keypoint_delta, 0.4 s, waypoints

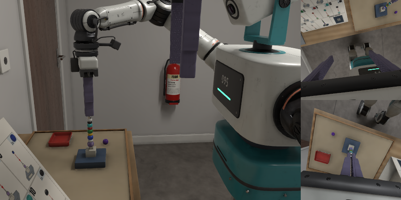R -176 276 770, 0 100 0, 29 0 -96, 4. L 58 83 505, 0 100 0, -5 0 100, 128. Base. Camera 453, 1 29 96, 100 -2 0

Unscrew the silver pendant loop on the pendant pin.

R500500500488500484510500515 L500500500 B499500500
